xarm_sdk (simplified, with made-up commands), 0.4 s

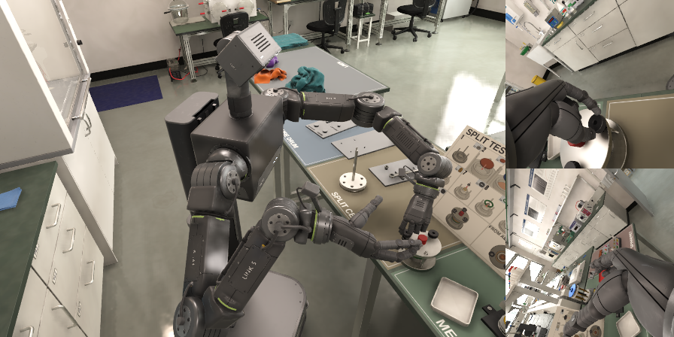R 475 -272 409, 69 73 5, 71 -65 -27, 81, tips 13 -10 103, 18 89 104, 3 90 105, -11 90 102, -24 88 86. L 538 22 97, 0 -1 -100, 21 98 -1, 4, tips 1 -27 104, 23 -50 105, 6 -38 58, -8 -35 52, -18 -34 47. Base. Camera 434 -729 852, -36 72 -60, 92 39 -8
right.set_servo_cartesian([475.1, -272.3, 408.9, -80.4, -74.1, -52.7])
right.set_gripper_position(850)
right.move_thumb(12.5, -10.4, 103.3)
right.move_index(17.8, 89.0, 104.3)
right.move_middle(3.3, 89.6, 105.3)
right.move_ring(-10.6, 89.9, 102.2)
right.move_little(-23.7, 87.8, 85.8)
left.set_servo_cartesian([537.6, 22.2, 97.4, -179.5, 0.0, 167.8])
left.set_gripper_position(39)
left.move_thumb(1.1, -27.4, 104.0)
left.move_index(23.4, -49.6, 105.3)
left.move_middle(5.6, -37.6, 58.1)
left.move_ring(-8.5, -34.9, 51.8)
left.move_little(-17.7, -33.9, 47.2)
base.move(0.0, 0.0, 0.0)

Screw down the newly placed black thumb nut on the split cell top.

right.set_servo_cartesian([475.9, -272.7, 408.5, -80.3, -74.2, -52.7])
left.set_servo_cartesian([538.1, 21.7, 96.0, -179.5, -0.1, 167.8])
left.set_gripper_position(117)
left.move_thumb(-0.2, -21.4, 104.3)
left.move_index(25.8, -55.5, 105.5)
left.move_middle(5.5, -37.7, 57.6)
left.move_ring(-8.6, -34.8, 51.3)
left.move_little(-17.3, -33.9, 47.4)
base.move(-0.1, 0.1, 0.0)
